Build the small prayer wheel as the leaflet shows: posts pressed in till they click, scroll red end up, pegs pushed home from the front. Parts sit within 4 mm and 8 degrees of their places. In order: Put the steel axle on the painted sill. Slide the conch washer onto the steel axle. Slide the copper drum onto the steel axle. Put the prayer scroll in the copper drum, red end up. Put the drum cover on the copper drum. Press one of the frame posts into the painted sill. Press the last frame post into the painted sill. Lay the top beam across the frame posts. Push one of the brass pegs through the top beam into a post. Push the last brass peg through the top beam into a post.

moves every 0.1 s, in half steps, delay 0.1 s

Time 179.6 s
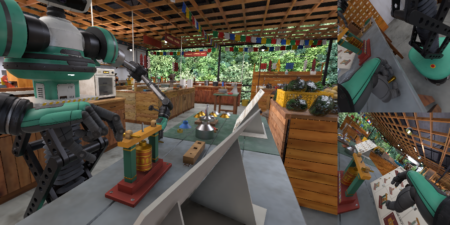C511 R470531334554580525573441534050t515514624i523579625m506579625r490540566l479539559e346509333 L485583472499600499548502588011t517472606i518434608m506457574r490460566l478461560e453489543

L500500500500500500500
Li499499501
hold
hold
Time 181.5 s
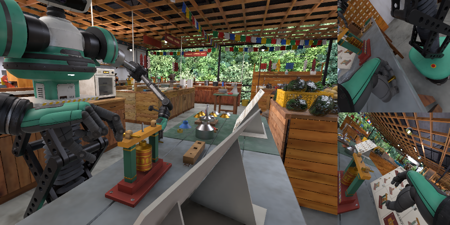C511 R470531334554580525573441534050t515514624i523579625m506579625r490540566l479539559e346509333 L485583472500600498548502588001t518465605i519443607m506457572r490460564l479460558e453490543

L500502500m500500497r500500497l500500498
Lm500500497r500500497l500500498
Lm500500497r500500497l501499498
hold
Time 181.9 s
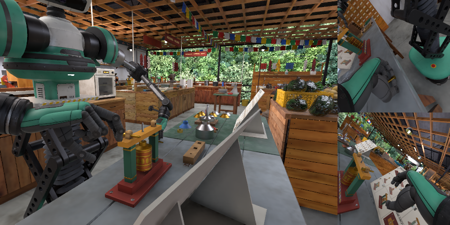C511 R470531334554580525573441534050t515514624i523579625m506579625r490540566l479539559e346509333 L485583472500600498548502588000t518465605i519443606m507457568r490460560l479460555e453490543

Lt500495498i500505499m500500497r500499497l500499498
hold
hold
L501504502m500499498r499499499l500499498
L500500500
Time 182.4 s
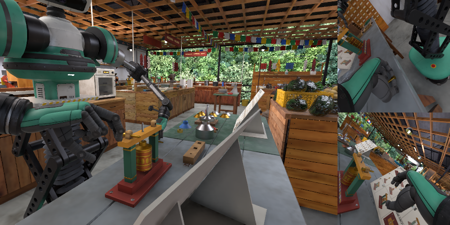C511 R469531334554580525573440534050t515514624i523579625m506579625r490540566l479539559e346509333 L485583472500600498548502588000t517465606i519444607m507457565r490459557l479459553e453490543

L500492500
L500480500i501505498m500499499r500498499
L499462491
L498448478501498502500
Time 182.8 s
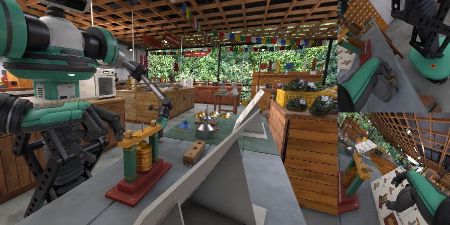C511 R470531334554580525573441534050t515514624i523579625m506579625r490540566l479539559e346509333 L485582472500600498548502588001t517465606i518443608m507455563r490458556l478458551e453488544

L492440453
L486438429502498503500
L481436410
L481436403500498504500
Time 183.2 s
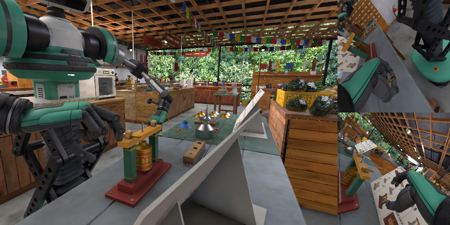C511 R470531334554580525573441534050t515514624i523579625m506579625r490540566l479539559e346509333 L483571464499600499547501588001t517465606i519443608m506455563r490457556l478458551e454486544

L481436403500498504500
L479434404500496504500
L479434404
L479434404501498502500
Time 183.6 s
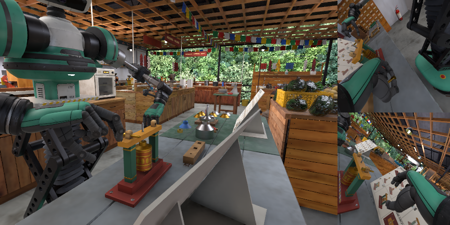C511 R470531334554580525573441534050t515514624i523579625m506579625r490540566l479539559e346509333 L480558444496600500545502589001t517465606i519443608m506455563r490457556l478458551e459493537

L481436403502498503500
L481436403500496504500
L481438403
L479442404499498503500
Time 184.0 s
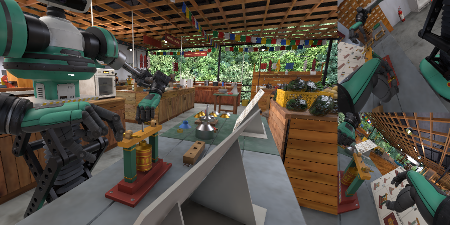C511 R470531334554580525573441534050t515514624i523579625m506579625r490540566l479539559e346509333 L476545425494600501543502590001t517465606i519443608m506455563r490457556l478458551e466501524

L480464413501498502500
L486490429501498502500
L490506454
L494506480
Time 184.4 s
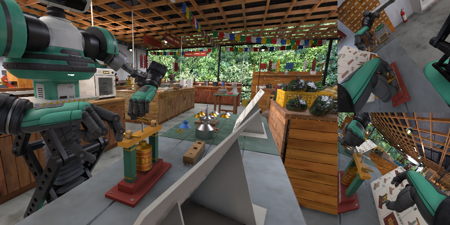C511 R470531334554580525573441534050t515514624i523579625m506579625r490540566l479539559e346509333 L472538408493600502542501591001t517465606i519443608m506455563r490457556l478458551e471505508

hold
hold
hold
hold
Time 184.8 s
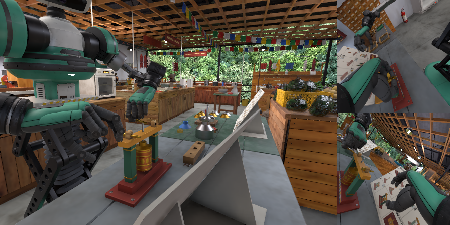C511 R470531334554580525573441534050t515514624i523579625m506579625r490540566l479539559e346509333 L472538405493600501542502591001t517465606i519443608m506455563r490457556l478458551e472506505

L502498499501500502500
L511494498504498510500
L518488495508496516500
L521488496509498518500
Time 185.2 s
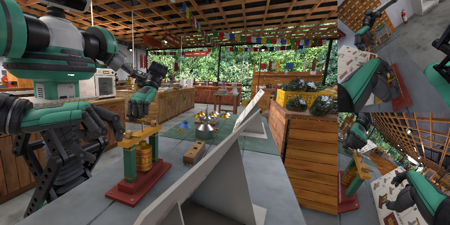C511 R470531334554580525573441534050t515514624i523579625m506579625r490540566l479539559e346509333 L473538405489599503541502591001t517465606i519443608m506455563r490457556l478458551e472506505

L516492495507498515500
L514498496
L510500496
L510502496
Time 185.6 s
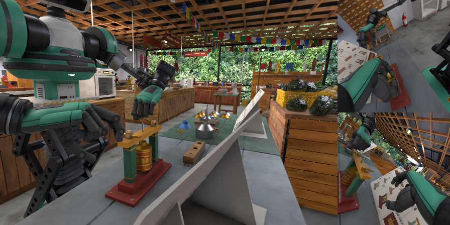C511 R470531334554580525573441534050t515514624i523579625m506579625r490540566l479539559e346509333 L476536404481598507540502592001t517465606i519443608m506455563r490457556l478458551e474506500

L507502496t502495499i501506497
L505502497
hold
hold
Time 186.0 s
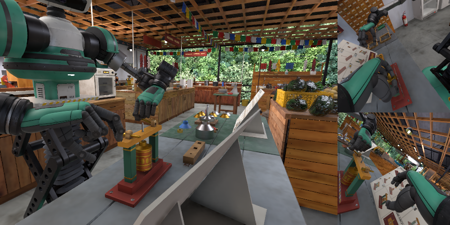C511 R470531334554580525573441534050t515514624i523579625m506579625r490540566l479539559e346509333 L477537403481598507540502592001t518466606i519444608m506455563r490457556l478458551e474505499

hold
hold
L501502502497500492500
L501504502494500487500e501494516
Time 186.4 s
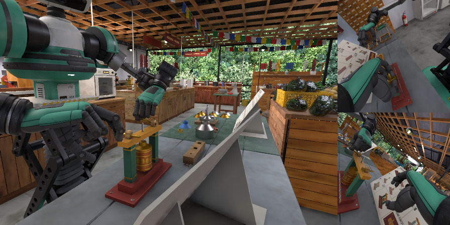C511 R470531334554580525573441534050t515514624i523579625m506579625r490540566l479539559e346509333 L477537403481598506540502592001t518466607i519444608m506455563r490457556l478458551e474505499

L501506502492500484500
L503508501491500482500
L502508499491500482500
L502508499491500482500
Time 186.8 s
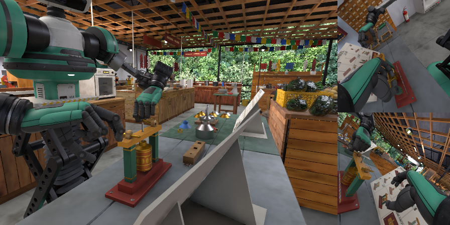C511 R470531334554580525573440534050t515514624i523579625m506579625r490540566l479539559e346509333 L478538403493600501540502592001t518466607i519444608m506455563r490457556l478458551e474505503

L504508500491500482500
L508508497491500482500
L514506496493500485500
L519504493495500489500
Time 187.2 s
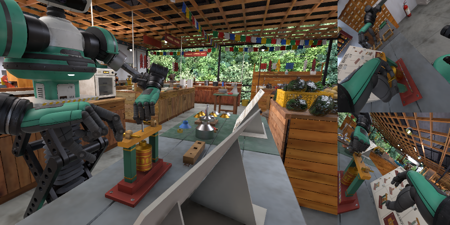C511 R470531334554580525573440534050t515514624i523579625m506579625r490540566l479539559e346509333 L480540402505600495541502591001t518466607i519444608m506455563r490457556l478458551e472505506

L522500491
L526498488
L524498489
L521500492
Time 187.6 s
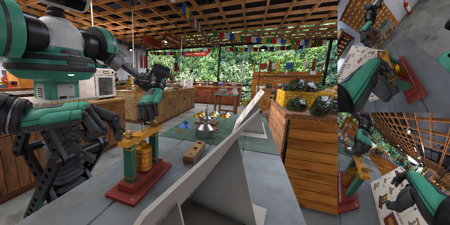C511 R470531334554580525573440534050t515514624i523579625m506579625r490540566l479539559e346509333 L484540400509599494541502591001t518466607i519444608m506455563r490457556l478458551e473505505

L515498493
L511498495
hold
hold
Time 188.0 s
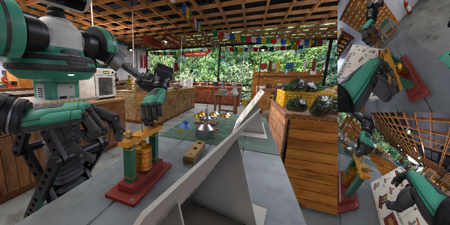C511 R470531334554580525573441534050t515514624i523579625m506579625r490540566l479539559e346509333 L487540399509599494541502591001t519466607i519444608m506455563r490457556l478458551e473505502

hold
L506500501
L507500500
L509500499t499495497i501505497
L500500500
L501500502
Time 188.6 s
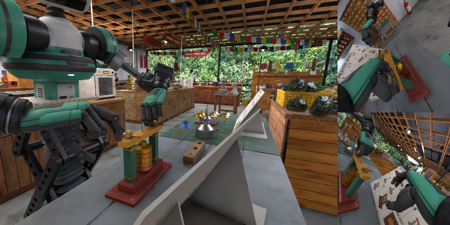C511 R469531334554580525573440534050t515514624i523579625m506579625r490540566l479539559e346509333 L487540399509599494541502591001t519465607i519444607m506455563r490457556l478458551e474505502

hold
hold
hold
hold
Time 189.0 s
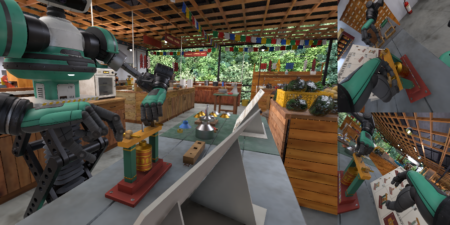C511 R470531334554580525573441534050t515514624i523579625m506579625r490540566l479539559e346509333 L487540399509599494541502591001t518465606i519444607m506455563r490457556l478458551e473505502

Li501504498
Lt500498499i500502499
Lt500501500i499500500
Li500499500
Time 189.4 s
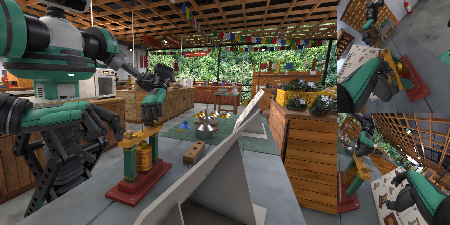C511 R470531334554580525573440534050t515514624i523579625m506579625r490540566l479539559e346509333 L487540399509599494541502591002t518465606i519443607m506455563r490457556l478458551e473505502

Lt500502500i500498500
Lt500503500i500498500
Lt500505502i499495500m500500501
Lt499504500i499492500m500501505r500500503l500501501
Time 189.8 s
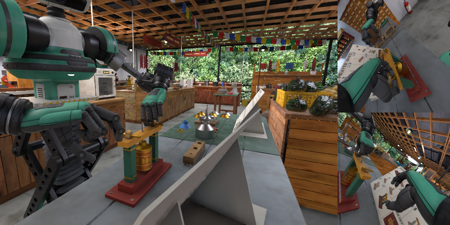C511 R470531334554580525573440534050t515514624i523579625m506579625r490540566l479539559e346509333 L487540399509599494541502591005t518468606i519441607m506455563r490457556l478458551e473505502

Li499492500m500501506r500502506l501502505
Lm500500506r500502504l500502504
Li500499500m500500506r500502505l500500504
Li500502500m500501505r500501505l500501504
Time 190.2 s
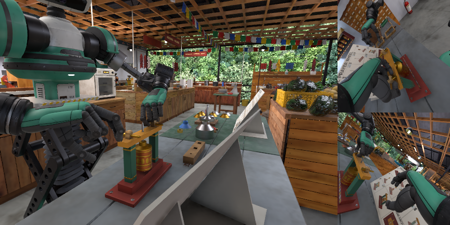C511 R470531334554580525573441534050t515514624i523579625m506579625r490540566l479539559e346509333 L487540399509599494541502591013t518472606i517433607m506456569r490459561l479460555e473505502

Ll501501504
Lm500500502
Lm500500502
hold
R497500499t500499500i500501500m500501500 L492498505t499505500i499495500m499499502
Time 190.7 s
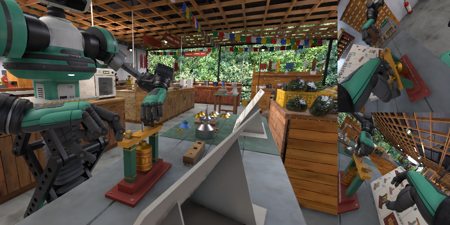C511 R470531334554580525573441534050t515514624i523579625m506579625r490540566l479539559e346509333 L487540399509599494541502591011t517472606i517435607m507457573r490460566l479461559e473505502

R490500499 L471492514t499510501i499489500
R485498498 L458484527498496501500t498514503i498486503
R478498500 L462476545492486503500
R476498499 L476474560486476504500m500500499
